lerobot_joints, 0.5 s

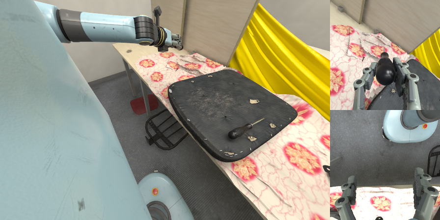R joints -25 0 132 0 -106 0, 217 -242 854, 0 0 -100, 0 100 0, 104. L joints -19 56 109 -5 -38 -87, 488 530 991, 85 30 -45, 48 -79 38, 32. Torso joints 544. Camera 113 63 1216, 35 52 -78, 83 -55 0
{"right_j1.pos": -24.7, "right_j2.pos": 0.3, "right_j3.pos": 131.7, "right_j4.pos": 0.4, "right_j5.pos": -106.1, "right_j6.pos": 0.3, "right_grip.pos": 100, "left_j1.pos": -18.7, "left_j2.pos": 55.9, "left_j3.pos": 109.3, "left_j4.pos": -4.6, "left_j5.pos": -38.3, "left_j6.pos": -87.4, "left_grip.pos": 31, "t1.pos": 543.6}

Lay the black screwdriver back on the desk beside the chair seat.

{"right_j1.pos": -24.7, "right_j2.pos": 0.2, "right_j3.pos": 131.7, "right_j4.pos": 0.2, "right_j5.pos": -106.1, "right_j6.pos": 0.2, "right_grip.pos": 100, "left_j1.pos": -27.9, "left_j2.pos": 64.3, "left_j3.pos": 103.7, "left_j4.pos": -32.9, "left_j5.pos": -20.8, "left_j6.pos": -65.2, "left_grip.pos": 22, "t1.pos": 543.6}
